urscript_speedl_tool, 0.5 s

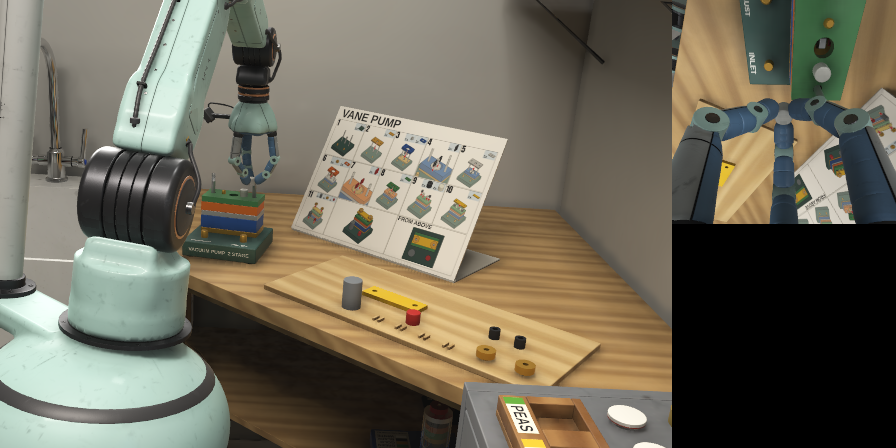R -139 395 1494, 1 100 0, 63 -1 78, 10, tips 0 -14 146, 11 6 146, -11 6 145. Base. Camera 558, 2 31 95, 100 -7 0

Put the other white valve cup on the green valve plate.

speedl(in_tool([0.139, -0.003, 0.015, 0.02, 0.00, 0.02]), a=5)
rq_move(255)
set_thumb([0.000, 0.000, 0.000])
set_index([0.000, 0.000, 0.000])
set_middle([0.000, 0.000, 0.000])
set_base([0.000, 0.000, 0.000])
